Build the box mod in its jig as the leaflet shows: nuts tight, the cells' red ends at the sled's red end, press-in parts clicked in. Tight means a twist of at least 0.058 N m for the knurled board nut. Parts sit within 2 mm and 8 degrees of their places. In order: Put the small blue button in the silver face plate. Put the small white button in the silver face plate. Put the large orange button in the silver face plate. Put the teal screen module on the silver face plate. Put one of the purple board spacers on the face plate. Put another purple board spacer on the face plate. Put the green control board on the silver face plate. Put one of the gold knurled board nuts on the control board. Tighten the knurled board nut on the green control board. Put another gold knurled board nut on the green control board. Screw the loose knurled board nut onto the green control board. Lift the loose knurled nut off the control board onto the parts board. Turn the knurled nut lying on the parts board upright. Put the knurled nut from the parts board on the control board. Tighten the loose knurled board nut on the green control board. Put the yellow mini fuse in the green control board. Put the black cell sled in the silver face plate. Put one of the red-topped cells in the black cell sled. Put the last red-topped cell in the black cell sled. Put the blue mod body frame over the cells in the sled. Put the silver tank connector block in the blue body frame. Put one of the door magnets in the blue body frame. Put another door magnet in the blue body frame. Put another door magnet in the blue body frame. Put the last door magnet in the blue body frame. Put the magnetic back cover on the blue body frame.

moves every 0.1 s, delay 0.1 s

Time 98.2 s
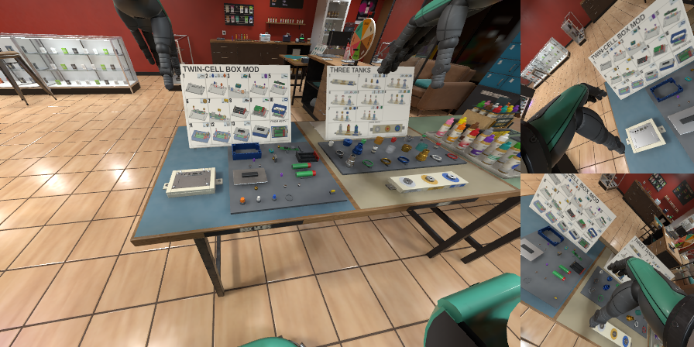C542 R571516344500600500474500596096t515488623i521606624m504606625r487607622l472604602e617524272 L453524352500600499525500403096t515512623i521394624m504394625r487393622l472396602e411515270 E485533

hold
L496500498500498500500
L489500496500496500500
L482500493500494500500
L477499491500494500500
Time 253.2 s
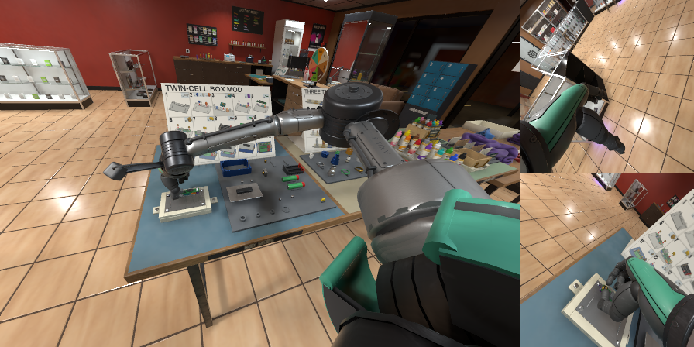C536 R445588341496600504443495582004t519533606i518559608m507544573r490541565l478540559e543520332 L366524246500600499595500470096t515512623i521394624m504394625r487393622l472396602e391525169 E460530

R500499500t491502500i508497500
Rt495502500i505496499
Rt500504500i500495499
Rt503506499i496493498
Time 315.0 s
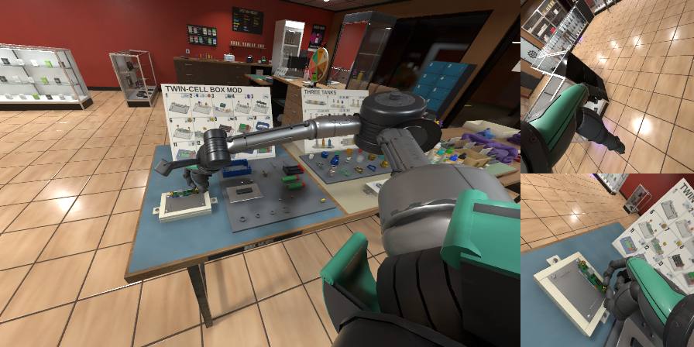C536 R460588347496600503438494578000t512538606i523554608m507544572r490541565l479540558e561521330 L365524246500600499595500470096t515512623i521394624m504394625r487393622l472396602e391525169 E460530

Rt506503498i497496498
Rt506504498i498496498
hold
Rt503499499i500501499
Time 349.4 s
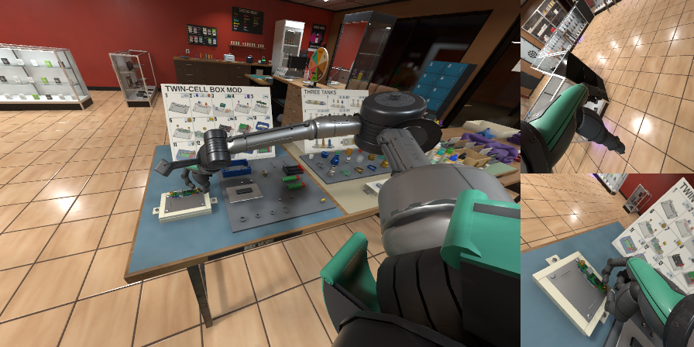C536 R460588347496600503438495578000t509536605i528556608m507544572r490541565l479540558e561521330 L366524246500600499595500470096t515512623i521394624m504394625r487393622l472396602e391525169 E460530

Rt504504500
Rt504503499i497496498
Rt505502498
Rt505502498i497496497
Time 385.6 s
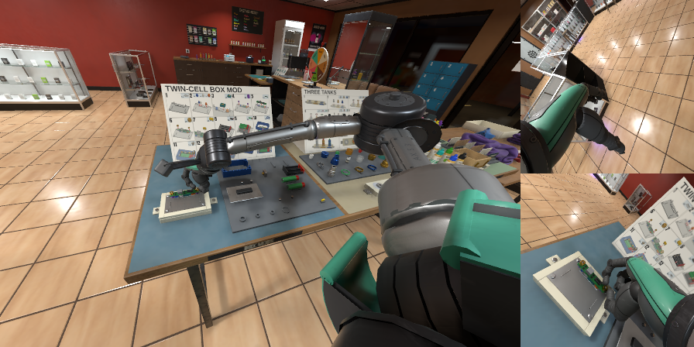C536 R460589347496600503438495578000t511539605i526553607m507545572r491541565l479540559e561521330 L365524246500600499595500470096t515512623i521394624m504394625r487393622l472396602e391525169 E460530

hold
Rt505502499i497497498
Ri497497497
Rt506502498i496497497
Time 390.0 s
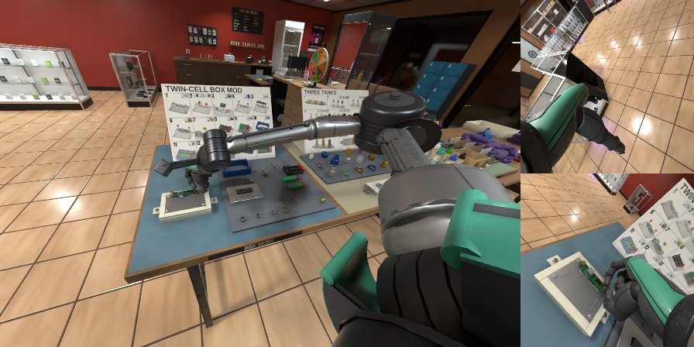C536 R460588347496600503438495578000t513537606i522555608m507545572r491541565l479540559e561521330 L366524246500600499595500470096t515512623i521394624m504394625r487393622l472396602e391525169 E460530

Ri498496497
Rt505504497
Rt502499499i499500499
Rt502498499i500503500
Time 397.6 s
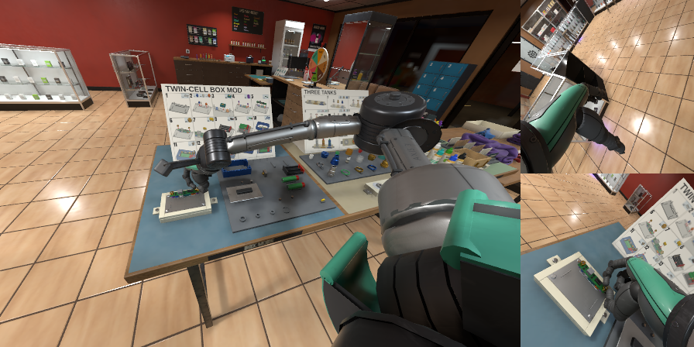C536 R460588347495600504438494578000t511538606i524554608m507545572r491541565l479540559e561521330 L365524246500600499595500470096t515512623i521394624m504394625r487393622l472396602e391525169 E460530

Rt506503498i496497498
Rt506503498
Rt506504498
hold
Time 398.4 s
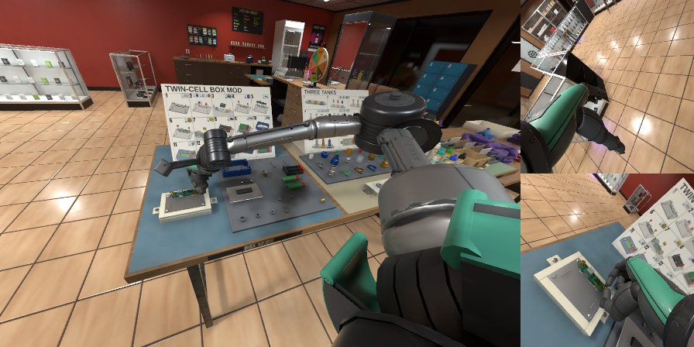C536 R460588347495600503438495578000t518536605i519557608m507545572r491541565l479540559e561521330 L365524246500600499595500470096t515512623i521394624m504394625r487393622l472396602e391525169 E460530

Rt494499500i506500500
Rt491501500i508497500
Rt492502500i507497500
Rt496503500i502496500
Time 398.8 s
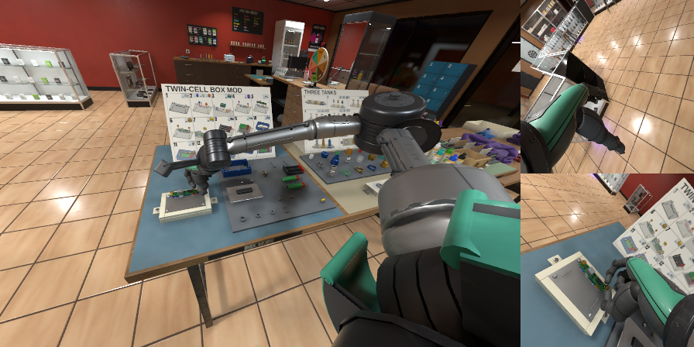C536 R460589347496600503438495578002t511534605i525558608m507545572r491541565l479540559e561521330 L366524246500600499595500470096t515512623i521394624m504394625r487393622l472396602e391525169 E460530

Rt501505499i498494498
Rt504506499i495492498
Rt505505499
hold
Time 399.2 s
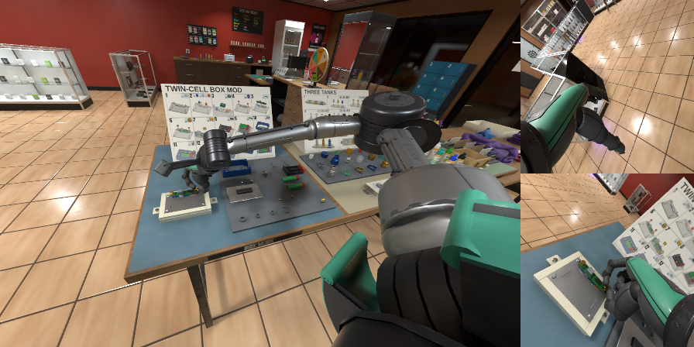C536 R460588347496600503438494578000t510538605i525554608m507545572r491541565l479540559e561521330 L365524246500600499595500470096t515512623i521394624m504394625r487393622l472396602e391525169 E460530

Rt505503499i498496498
Rt505503498i498496497
Rt506503498i497496497
Rt506503498i497496497
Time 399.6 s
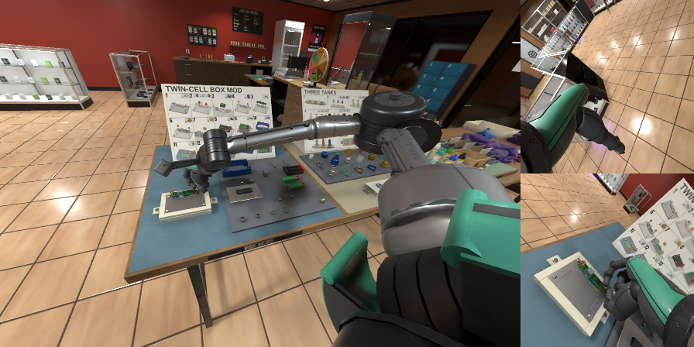C536 R460588347496600503438494578000t512538606i523554608m507545572r491541565l479540559e561521330 L366524246500600499595500470096t515512623i521394624m504394625r487393622l472396602e391525169 E460530

Rt506503498i497496498
Rt506504498
hold
Rt503499499i499500499
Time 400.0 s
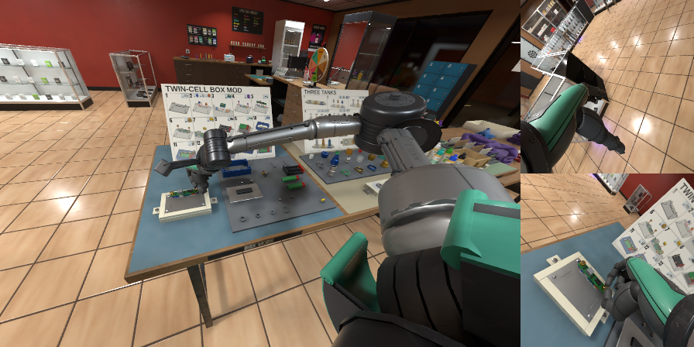C536 R460588347496600503438494578000t515536606i519555608m507545572r491541565l479540559e561521330 L366524246500600499595500470096t515512623i521394624m504394625r487393622l472396602e391525169 E460530

Rt503498499i499503499
Rt502497499i499505499
Rt499498500i501504500
Rt495499500i504501500
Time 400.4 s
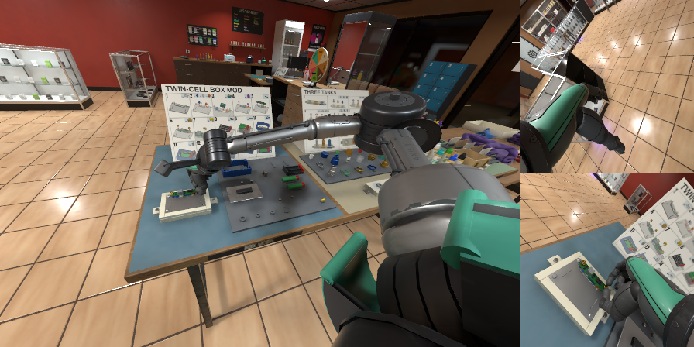C536 R460589347496600503438495578003t519534605i518559607m507545572r491541565l479540559e561521330 L365524246500600499595500470096t515512623i521394624m504394625r487393622l472396602e391525169 E460530

Rt492501500i508498500
Rt491501500i508496500
Rt494502500i504496500
Rt500504500i500495500
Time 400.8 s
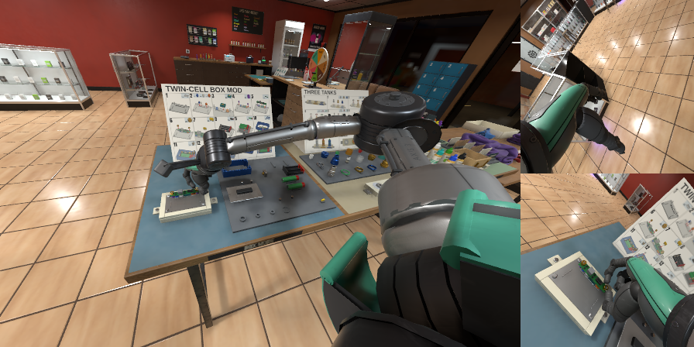C536 R460589347496600503438495578002t511535605i526558607m507545572r491541565l479540559e561521330 L366524246500600499595500470096t515512623i521394624m504394625r487393622l472396602e391525169 E460530

Rt504506499i497494498
Rt505507499i496494498
Rt504504499
Rt504503499
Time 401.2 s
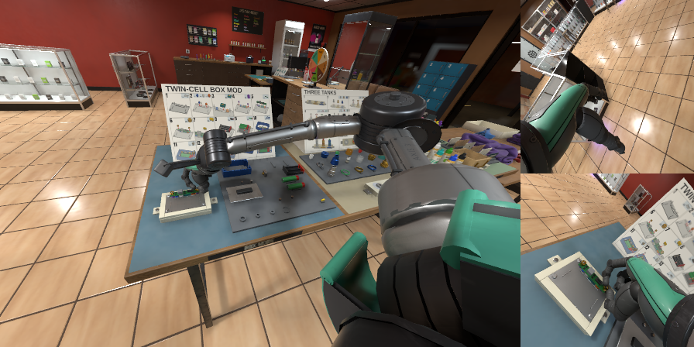C536 R460588347496600504438494578000t510538605i526554607m507545572r491541565l479540559e561521330 L366524246500600499595500470096t515512623i521394624m504394625r487393622l472396602e391525169 E460530

Rt505503498i497496498
Rt505503498i496496498
Rt506503498
Ri497496497
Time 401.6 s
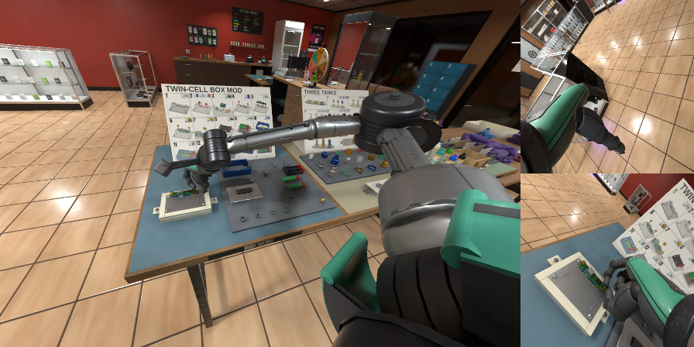C536 R460588347496600504438494578000t512537606i523555608m507545572r491541565l479540559e561521330 L366524246500600499595500470096t515512623i521394624m504394625r487393622l472396602e391525169 E460530

Rt505504497i498496497
hold
Rt504505498
Rt502499500i499502500
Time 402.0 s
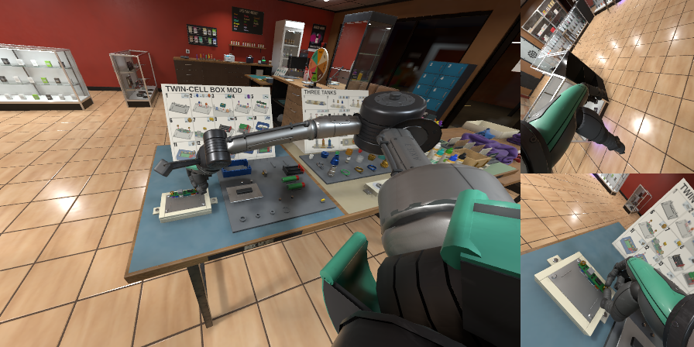C536 R460588347496600503438494578000t517536606i519555608m507545572r491541565l479540559e561521330 L366524246500600499595500470096t515512623i521394624m504394625r487393622l472396602e391525169 E460530

Rt502498500i499505500
Rt501497500
Rt497498500i503503500
Rt493500500i507499500
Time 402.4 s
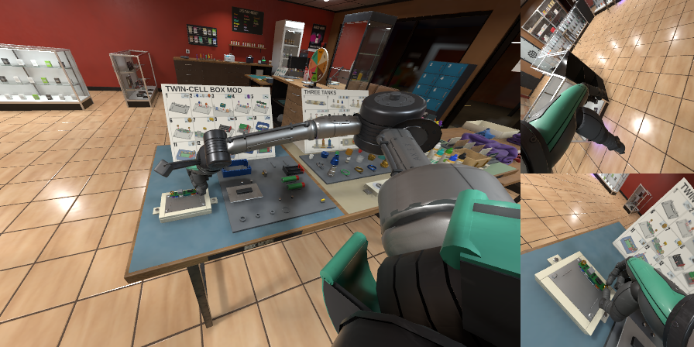C536 R460589347496600503438495578003t519534606i518559608m507545572r491541565l479540559e561521330 L365524246500600499595500470096t515512623i521394624m504394625r487393622l472396602e391525169 E460530

Rt490501500i508497500
Rt493502500i506496500
Rt497503499i501495499
Rt502505499i497494498
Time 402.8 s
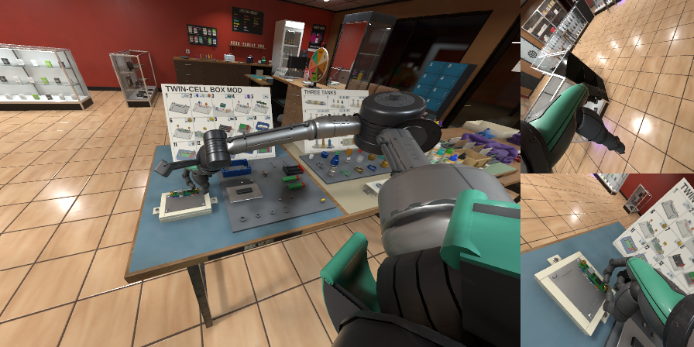C536 R460589347496600504438494578001t509535606i527558608m507545572r491541565l479540559e561521330 L366524246500600499595500470096t515512623i521394624m504394625r487393622l472396602e391525169 E460530

Rt505507499i496492498
Rt505505500i497495499
Rt504503499
Rt505503498i497496497
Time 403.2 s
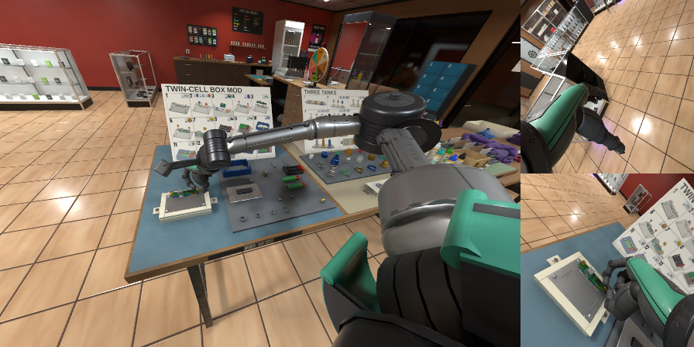C536 R460588347496600504438494578000t511539606i525554608m507545572r491541565l479540559e561521330 L366524246500600499595500470096t515512623i521394624m504394625r487393622l472396602e391525169 E460530

Rt505502498i497496497
Rt505503498i496496497
Rt506503498
Rt506504498i497496498
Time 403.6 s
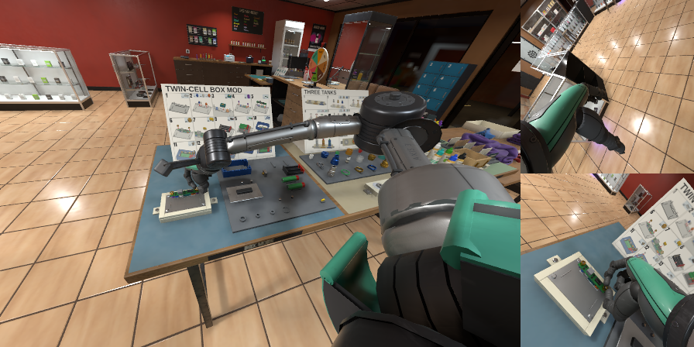C536 R460588347496600503438495578000t513537606i523555608m507545572r491541565l479540559e561521330 L366524246500600499595500470096t515512623i521394624m504394625r487393622l472396602e391525169 E460530

hold
Rt505504498
Rt502499499i499501499
Rt502498499i499504499
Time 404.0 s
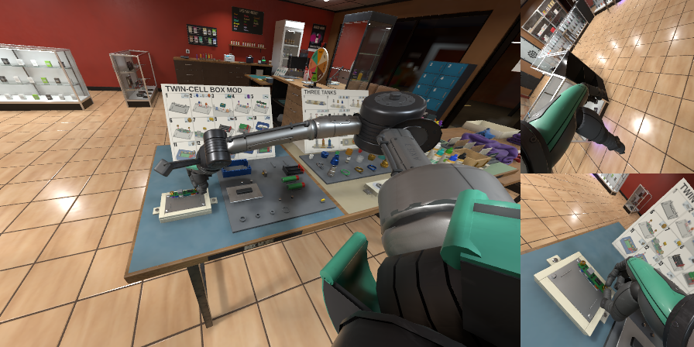C536 R460588347496600503438495578000t517536606i519555608m507545572r491541565l479540559e561521330 L366524246500600499595500470096t515512623i521394624m504394625r487393622l472396602e391525169 E460530

Rt501497499i499505499
Rt499498500i502503500
Rt494499500i505501500
Rt491501500i508498500
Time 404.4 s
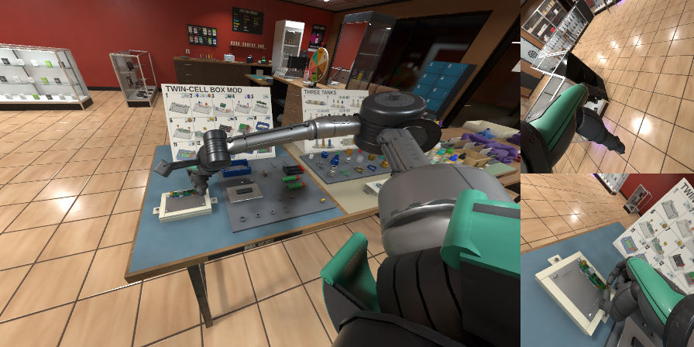C536 R460589347496600503438495578004t518534605i519560607m507545572r491541565l479540559e561521330 L365524246500600499595500470096t515512623i521394624m504394625r487393622l472396602e391525169 E460530

Rt491502500i507496500
Rt496503500i504495500
Rt501504499i499494499
Rt505506499i496494498
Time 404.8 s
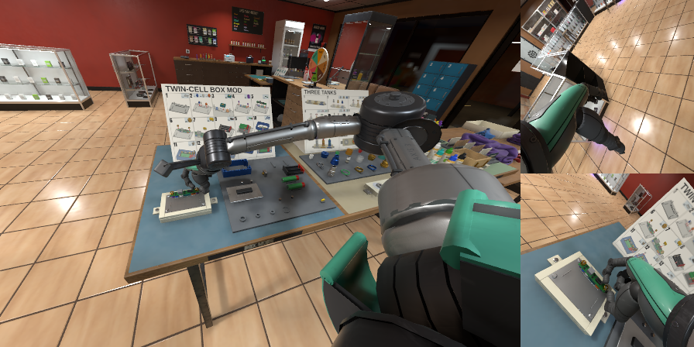C536 R460589347496600503438495578000t508535605i527556607m507545572r491541565l479540559e561521330 L365524246500600499595500470096t515512623i521394624m504394625r487393622l472396602e391525169 E460530

Rt505505499i496495498
Ri497496499
Rt504503499i497496498
Rt505503499i497496498
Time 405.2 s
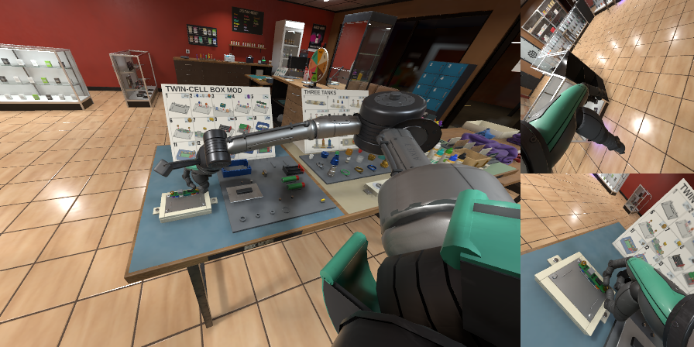C536 R460588347495600504438494578000t511538606i525554608m507545572r491541565l479540559e561521330 L366524246500600499595500470096t515512623i521394624m504394625r487393622l472396602e391525169 E460530

hold
Rt506503498i497496498
hold
Rt506504497i497496497
